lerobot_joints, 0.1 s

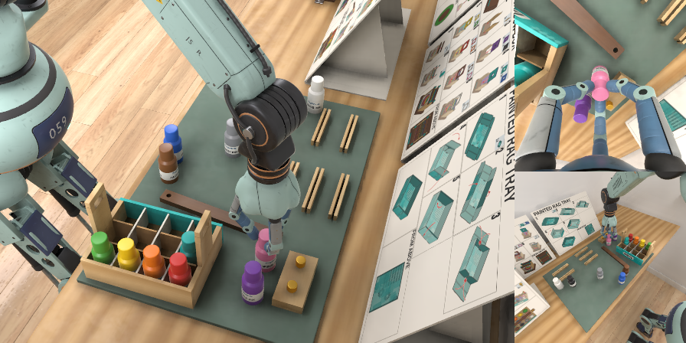R joints 20 46 75 4 51 -23, 555 -212 88, 1 0 -100, 100 0 1, 22, tips 0 -18 146, 17 9 146, -17 10 146. Torso joints 270. Base. Camera 676 -772 821, -17 68 -72, 97 26 2
{"j1.pos": 20.3, "j2.pos": 45.9, "j3.pos": 75.0, "j4.pos": 4.1, "j5.pos": 51.1, "j6.pos": -22.8, "grip.pos": 15, "thumb_x.pos": 0.0, "thumb_y.pos": -18.5, "thumb_z.pos": 145.9, "index_x.pos": 16.6, "index_y.pos": 9.3, "index_z.pos": 145.9, "middle_x.pos": -16.7, "middle_y.pos": 9.5, "middle_z.pos": 146.0, "t1.pos": 269.5, "forward.pos": 0.0, "left.pos": 0.0, "turn_left.pos": 0.0}

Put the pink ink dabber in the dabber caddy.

{"j1.pos": 20.4, "j2.pos": 45.5, "j3.pos": 75.0, "j4.pos": 4.1, "j5.pos": 51.4, "j6.pos": -22.7, "grip.pos": 4, "thumb_x.pos": 0.0, "thumb_y.pos": -6.0, "thumb_z.pos": 140.5, "index_x.pos": 1.2, "index_y.pos": 0.8, "index_z.pos": 137.5, "middle_x.pos": -1.2, "middle_y.pos": 0.8, "middle_z.pos": 137.2, "t1.pos": 269.6, "forward.pos": 0.1, "left.pos": 0.1, "turn_left.pos": 0.0}
